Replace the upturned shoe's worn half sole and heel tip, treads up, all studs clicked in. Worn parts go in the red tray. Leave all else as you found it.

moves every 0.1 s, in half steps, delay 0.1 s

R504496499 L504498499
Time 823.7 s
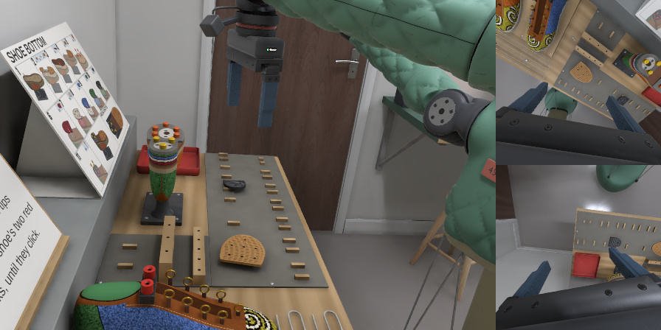C523 R507548570500600500544500410110e595532652 L503557429500600500456500590110e601521351

R504496499 L504496499
R504498499500504500500
R502498499500510500500
R502498499500518500500
R502500499500526500500
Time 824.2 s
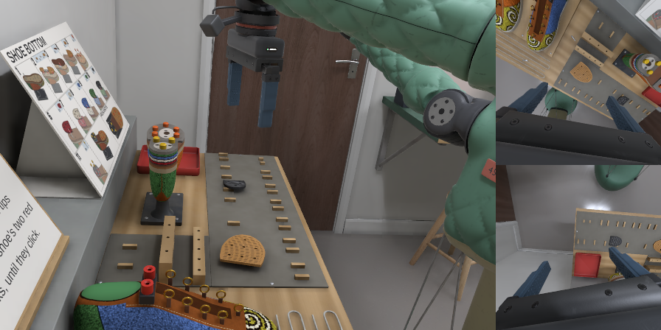C523 R507548570500600500538500407110e596531652 L503556429500600500456500590110e601521351

R502500499500532500500
R501502502500538500500
R499502503500544500500
R498502501500550500500
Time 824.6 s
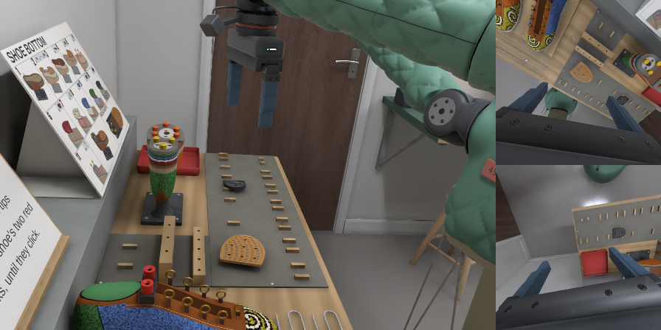C523 R506549571500600500511500401110e598528652 L503556429500600500456500590110e601521351

R499504503502552499500
R499504503502558499500
R497504505500560500500
R497504505501562502500
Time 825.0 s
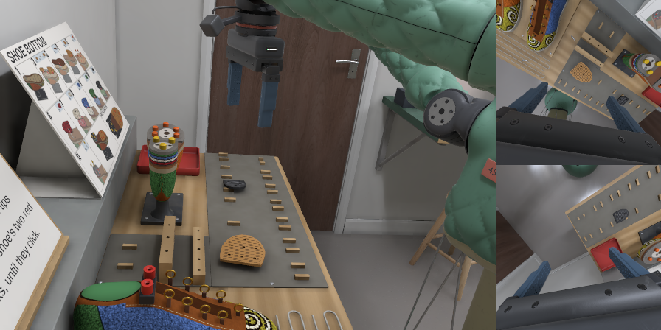C523 R505551571501600500471501404110e601522650 L503556429500600500456500590110e601521351

R497504505501562502500e501476489
R498502507500564500500
R498504507500564500500
R499504509501562502500e502476487
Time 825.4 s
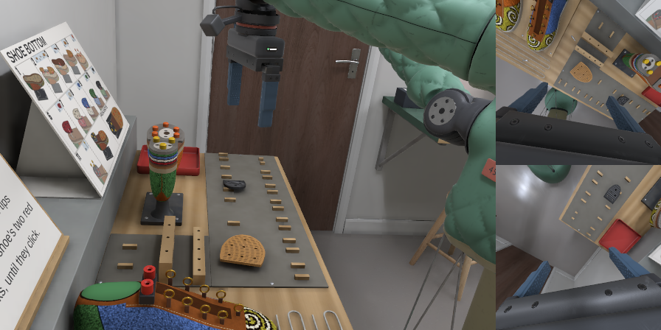C523 R504553573501600500431501427110e604516648 L503556430500600500456500590110e601521351

R499502509501558502500e500480487
R499502509500554500500e498480488
R498500507500550500500e496478487
R500502506501546502500
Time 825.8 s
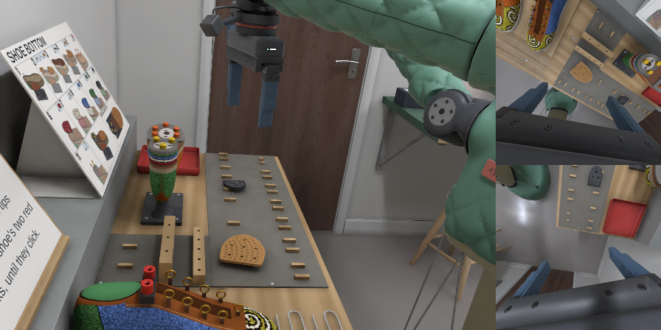C523 R503554575501600500408501460110e607511647 L503556429500600500456500590110e601521351

R500500506501540502500
R502498506500534500500e493490492
R502498506500526500500
R503498503501518502500
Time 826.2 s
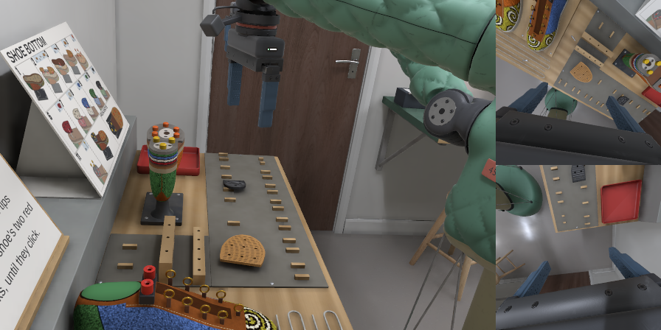C523 R502554576501600500401500484110e608509646 L503556429500600500456500590110e601521351

R503498501501510502500
R504496499500504500500
hold
hold
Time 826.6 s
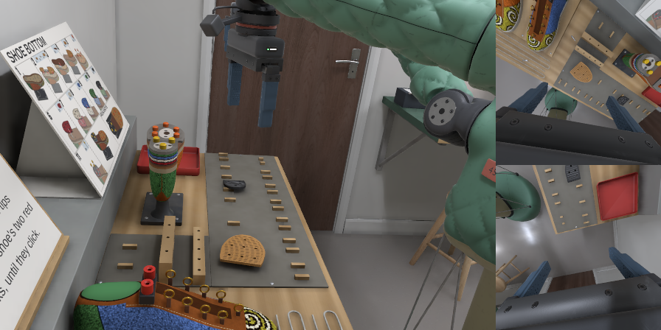C523 R502555576500600500401500489110e609508645 L503556429500600500456500590110e601521351

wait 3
R506494498
R508494498
hold
hold
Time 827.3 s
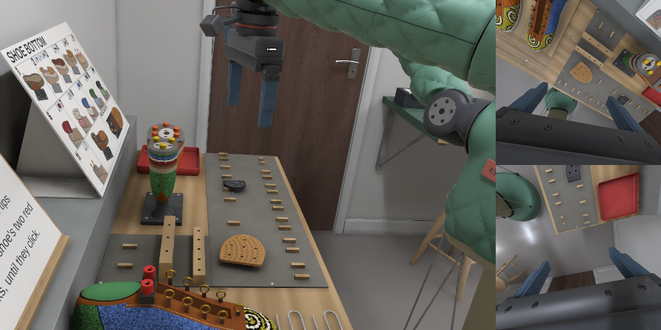C523 R503554576500600500401500489110e609508645 L503556429500600500456500590110e601521351

hold
B500500504
B500500516
B500500533
B500500547
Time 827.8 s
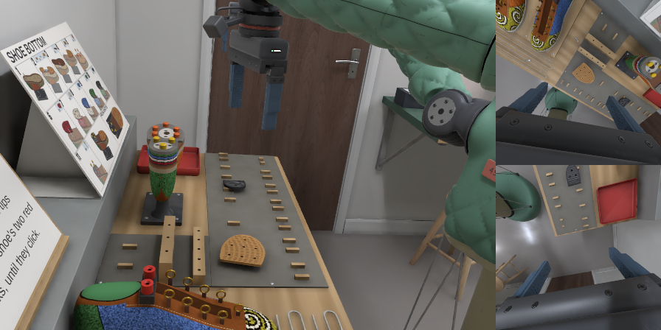C523 R499554568500600499401500484110e602508641 L506556421500600500452501588110e608521347

B500500560
B500500567
B500500571
B500500568
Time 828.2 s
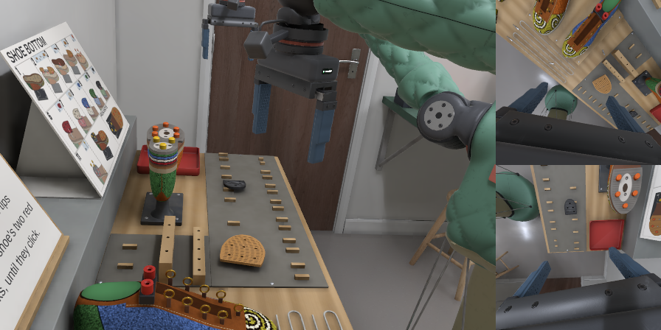C523 R487554531500600500406500466110e575508623 L522557388500600500436500577110e636521334

B500500559
R503496503 B500500548
B500500532
hold
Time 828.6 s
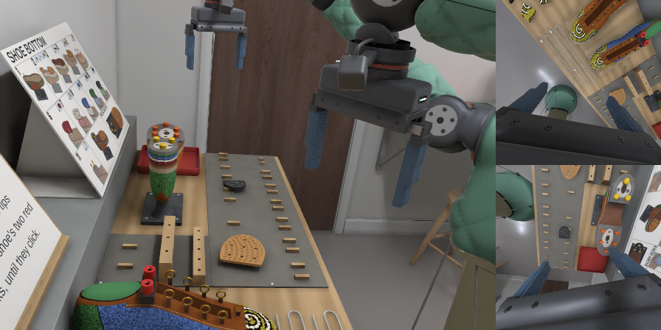C523 R484554503500600500411500454110e558508606 L537556366500600500427500568110e657521329

hold
hold
hold
hold
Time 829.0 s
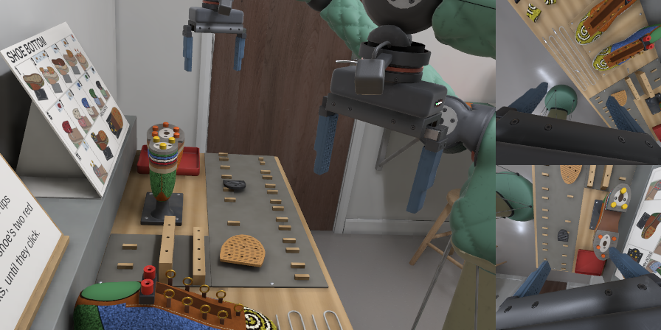C523 R483554502500600500412500453110e557508605 L537556366500600500426500568110e658521329

R492508502500502500460 B500500500
R476522512500506500460
R458542521500514500460
R445554526501522502500 L501496504
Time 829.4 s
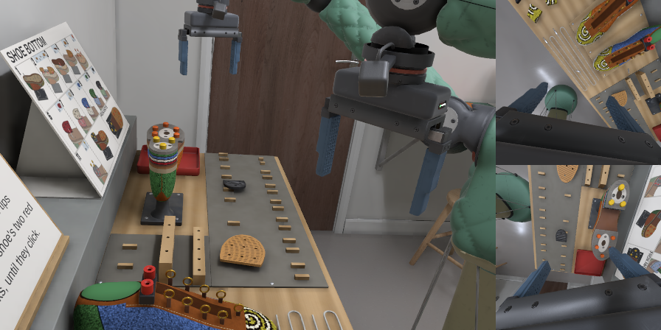C523 R478559504501600500410501457089e555510605 L538556365500600500426500567110e658521329

R439562527501526502460
R439564527501528502460
R441566527501530502475
R443566524501528502500
